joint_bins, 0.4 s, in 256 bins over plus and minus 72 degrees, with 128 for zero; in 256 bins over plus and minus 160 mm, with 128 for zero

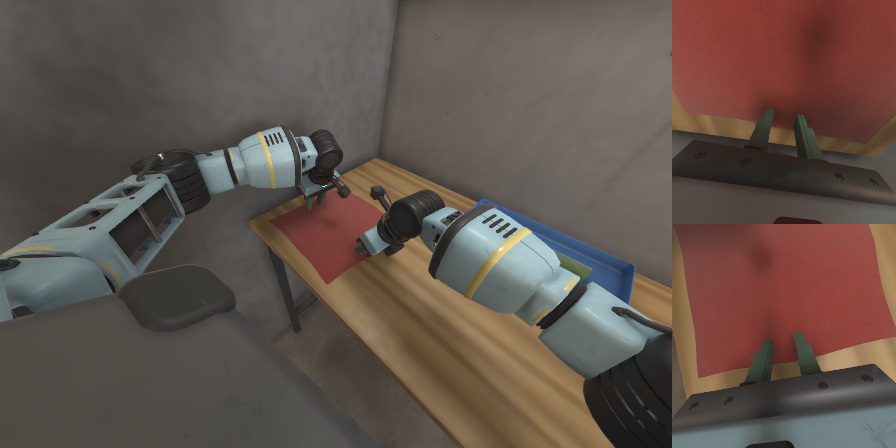R joints 111 -10 -89 60 82 -57 -5, 547 216 17, 13 48 -87, 97 -26 0, 30. L joints 106 51 -78 80 63 -93 -77, 602 437 16, 8 31 -95, -97 25 0, 31. Torso joints 346. Base. Camera 200 49 451, 58 44 -69, 60 -80 0

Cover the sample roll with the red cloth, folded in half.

128 128 128 127 128 128 127 70 128 128 128 128 128 129 128 64 128 128 128 128
